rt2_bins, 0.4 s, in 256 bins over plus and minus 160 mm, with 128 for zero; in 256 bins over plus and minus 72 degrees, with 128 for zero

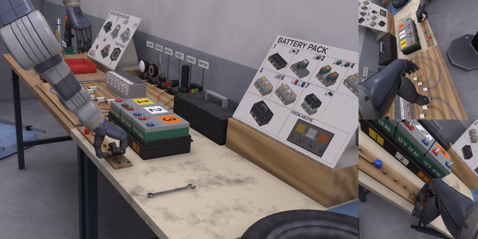R 355 -269 6, 0 0 -100, 100 1 0, 4, tips 18 33 106, 18 61 107, 7 43 71, -10 40 63, -21 39 57. L 420 270 251, -7 25 -97, -25 93 26, 85, tips 15 3 124, 21 -97 125, 4 -97 125, -12 -98 122, -27 -94 107. Base. Camera -91 -1344 534, 50 80 -32, 86 -51 6

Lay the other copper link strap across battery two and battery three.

0 128 128 141 128 128 128 255 128 131 128 129 125 127 128 128 124 128 128 126 128 129 126 128 128 128 128 128 128 29 128 128 128 128 128 128 128 128 128 128 128 128 128 128 128 128 128 128
